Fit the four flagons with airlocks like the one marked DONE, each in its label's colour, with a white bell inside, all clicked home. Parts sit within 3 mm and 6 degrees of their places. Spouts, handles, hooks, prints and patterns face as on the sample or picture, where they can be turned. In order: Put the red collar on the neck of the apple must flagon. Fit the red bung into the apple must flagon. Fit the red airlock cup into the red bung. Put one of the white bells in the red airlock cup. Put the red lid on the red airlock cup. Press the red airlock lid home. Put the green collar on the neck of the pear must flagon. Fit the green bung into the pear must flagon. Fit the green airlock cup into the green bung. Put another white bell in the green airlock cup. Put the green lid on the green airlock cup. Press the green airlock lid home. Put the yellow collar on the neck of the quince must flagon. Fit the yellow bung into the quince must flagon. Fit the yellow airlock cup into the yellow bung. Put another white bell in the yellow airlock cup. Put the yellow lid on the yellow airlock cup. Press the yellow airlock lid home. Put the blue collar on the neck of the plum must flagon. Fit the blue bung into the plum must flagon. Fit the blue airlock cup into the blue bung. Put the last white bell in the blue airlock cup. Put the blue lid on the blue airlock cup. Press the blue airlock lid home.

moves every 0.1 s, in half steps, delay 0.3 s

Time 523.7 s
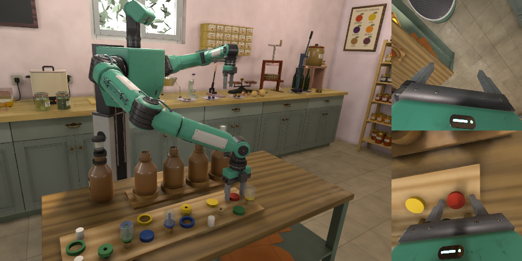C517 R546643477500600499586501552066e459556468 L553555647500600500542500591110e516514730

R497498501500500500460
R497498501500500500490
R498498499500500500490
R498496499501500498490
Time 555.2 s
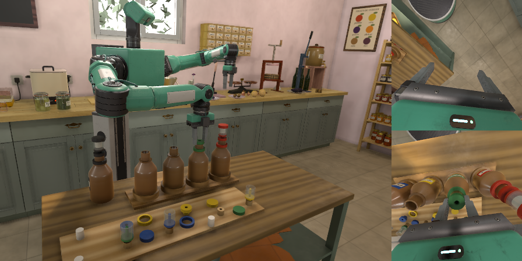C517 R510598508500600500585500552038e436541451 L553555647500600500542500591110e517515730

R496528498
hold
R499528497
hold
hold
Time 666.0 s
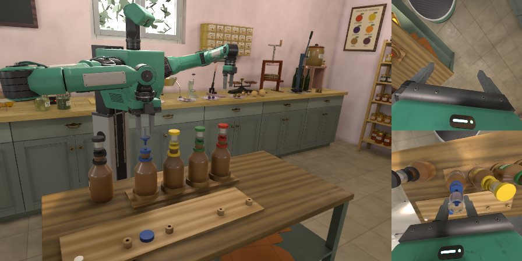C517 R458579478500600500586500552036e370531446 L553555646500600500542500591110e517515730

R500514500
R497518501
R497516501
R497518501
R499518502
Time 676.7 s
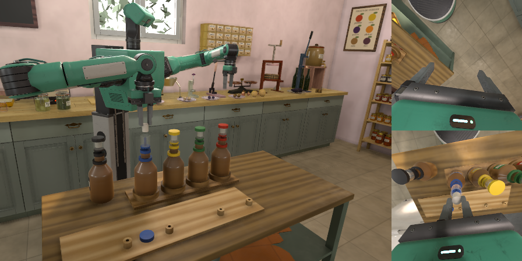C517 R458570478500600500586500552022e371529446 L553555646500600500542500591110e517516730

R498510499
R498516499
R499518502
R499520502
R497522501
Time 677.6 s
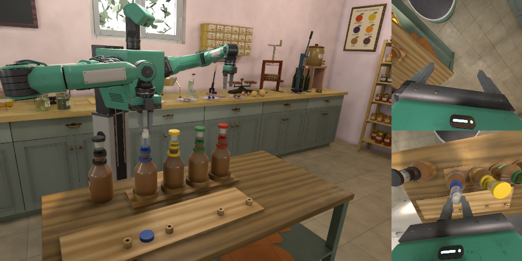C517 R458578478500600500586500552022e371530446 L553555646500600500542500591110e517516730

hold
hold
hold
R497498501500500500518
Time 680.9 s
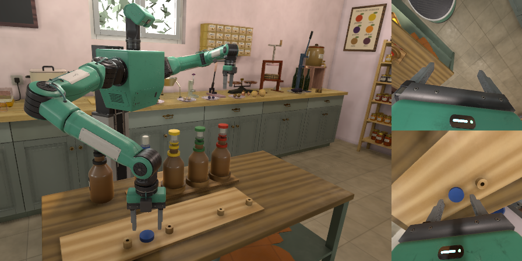C517 R469636416499600500599501511065e388543444 L553555646500600500542500591110e517516730

hold
R497510501
R496524503
R496530503
R497526501
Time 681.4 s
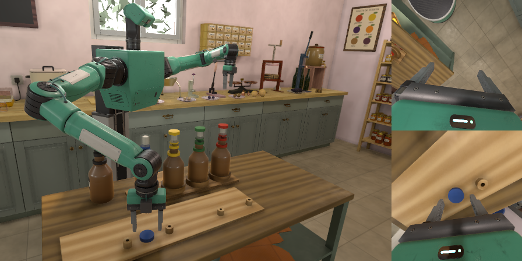C517 R469636416499600499599501511065e388543444 L553555646500600500542500591110e517516730

R499518502
R499510502
hold
hold
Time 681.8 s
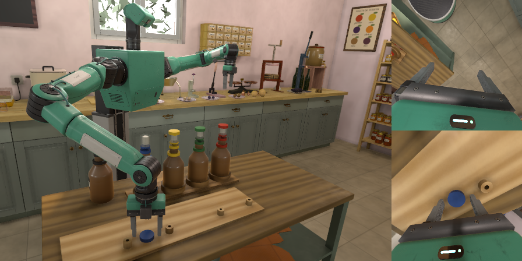C517 R468642416499600499599501511065e390545444 L553555646500600500542500591110e517516730

R499498502500500500460
R499498502500500500460
R499498502500500500460
R497498501500500500490
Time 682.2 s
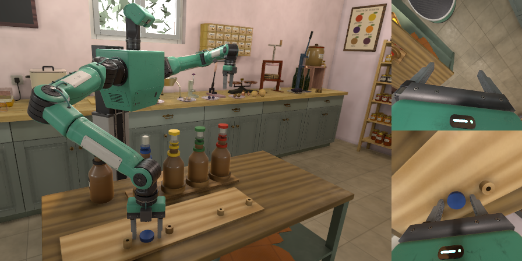C517 R468643416499600499599501511065e390546444 L553555646500600500542500591110e517516730

R497498501498500499490
R497496501498500499490
R499492502500500500500
R499472502
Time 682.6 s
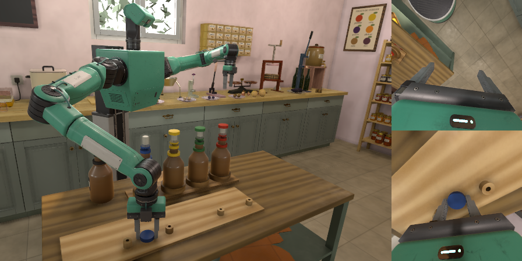C517 R468643416499600499599501511044e390546444 L553555646500600500542500591110e517516730

R497450505
R494424522500496500500
R492406540500492500500
R489398555500488500500
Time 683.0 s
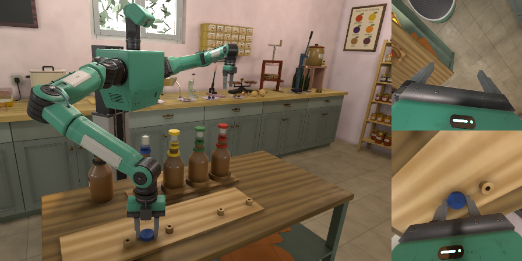C517 R468640416499600499599501511044e388544444 L553555646500600500542500591110e517516730

R488402563500484500500
R487404569502482501500
R486406571502482501500
R485408573502480501500
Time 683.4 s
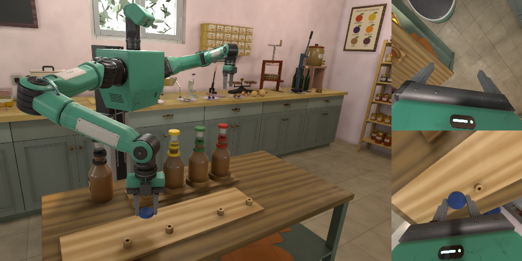C517 R467621425500600499598500518044e378537445 L553555646500600500542500591110e517516730

R486408575502478501500
R484410579502480501500
R484414579500480500500
R485414582500480500500
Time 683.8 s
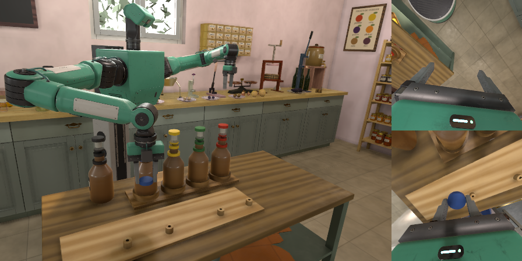C517 R464601440500600499595500531044e371533446 L553555646500600500542500591110e517516730

R484416583502482501500
R484420583502484501500
R483428585502486501500
R484448579502492501500e516488494 Le501498498
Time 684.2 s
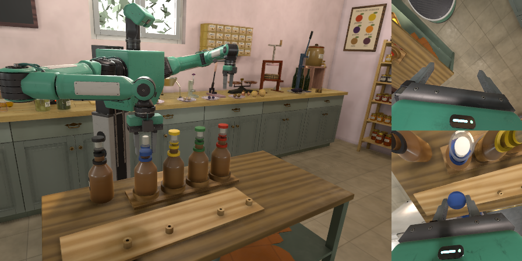C517 R461583457500600499589500545044e369531447 L553555646500600500542500591110e517516730

R487470569502496501500
R491498547
R494522526
R497524510
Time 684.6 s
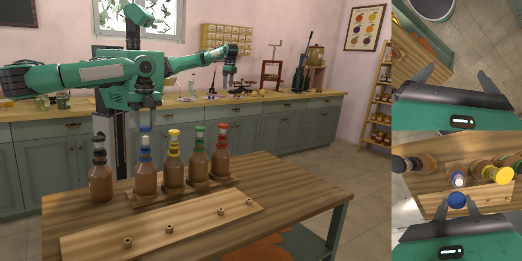C517 R458570473500600499586500552044e371529446 L553555646500600500542500591110e517516730

R499514502
R498506499
R497502501
hold
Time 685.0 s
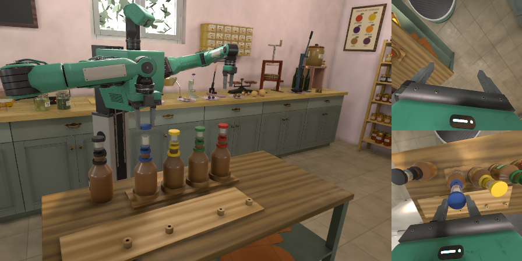C517 R458573478500600500585500552044e371530446 L553555646500600500542500591110e517516730

hold
hold
R497512501
R497524501
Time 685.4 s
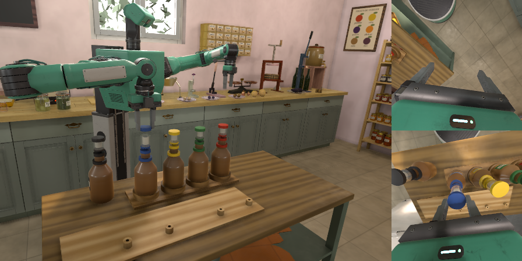C517 R458574478500600500585500552044e371530446 L553555646500600500542500591110e517516730

R497526501
R498520499
R499516502
R499514502
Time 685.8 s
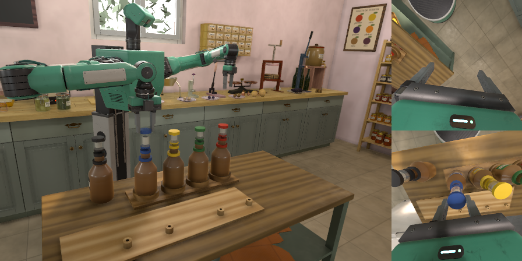C517 R458578478500600500585500552044e370530446 L553555646500600500542500591110e517516730

R499512502
R497508501
hold
hold
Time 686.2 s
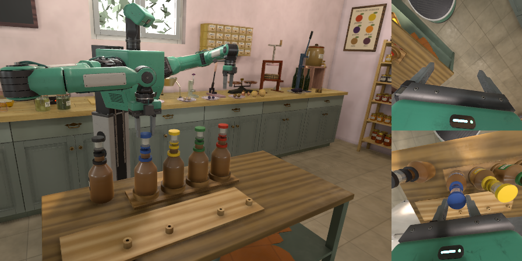C517 R458582478500600500585500552044e370531446 L553555646500600500542500591110e517516730

R500504500500500500513
hold
hold
hold
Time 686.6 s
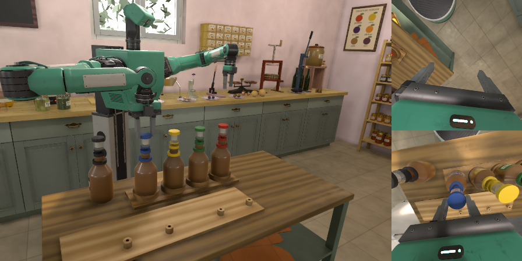C517 R458582478500600500585500552057e370531446 L553555646500600500542500591110e517516730

R496494503
R496480503
R497466501
R497472501
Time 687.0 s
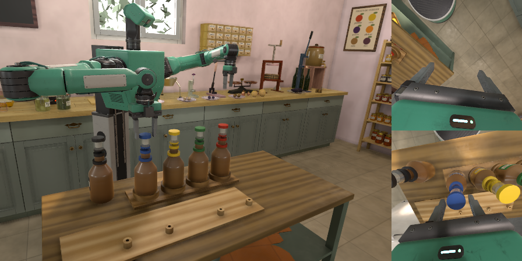C517 R458582478500600500585500552057e370531446 L553555646500600500542500591110e517516730

R497486501
hold
hold
R498498499500500500461
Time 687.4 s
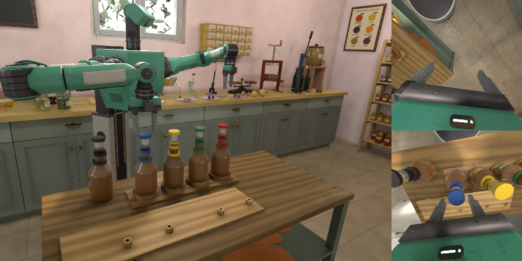C517 R458577478500600500585500552057e370530446 L553555646500600500542500591110e517516730

hold
hold
hold
R499500502
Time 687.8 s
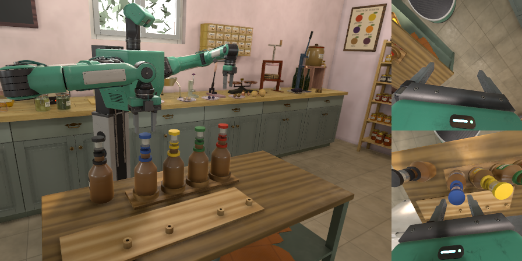C517 R458577478500600500585500552032e370530446 L553555646500600500542500591110e517516730

R499506502
R497512501
R497512501
R497508501
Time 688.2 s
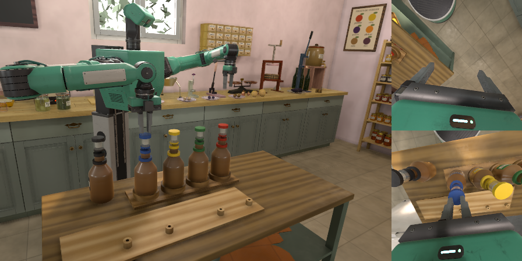C517 R458578478500600500585500552018e371530446 L553555646500600500542500591110e517516730

R499508502
R499512502
R497518501
R497524501
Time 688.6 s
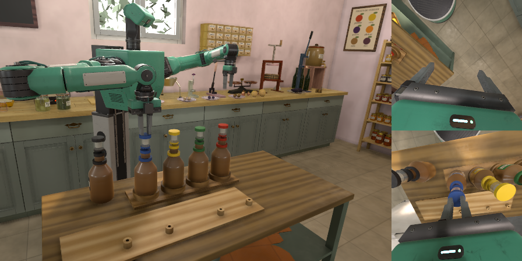C517 R458579478500600500585500552018e370530446 L553555646500600500542500591110e517516730

R497530501
R497536501
R497538501
hold
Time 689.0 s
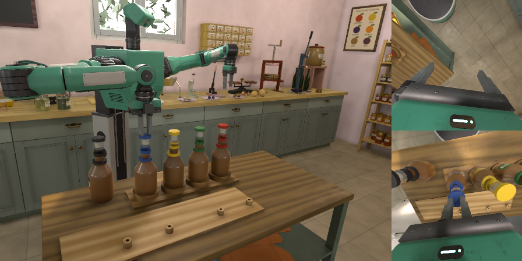C517 R458580478501600499585500552018e370530446 L553555647500600500542500591110e517516730

hold
R497526501502500501500
R497516501
R497508501500500500500
R499498502
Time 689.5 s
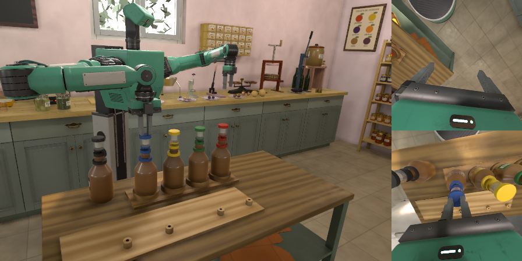C517 R458580478500600499585500552018e371531446 L553555647500600500542500591110e517516730

R501480503
R508456506499500497540
R529434514499500497540
R553424523500500500540e584482483 Le501496498
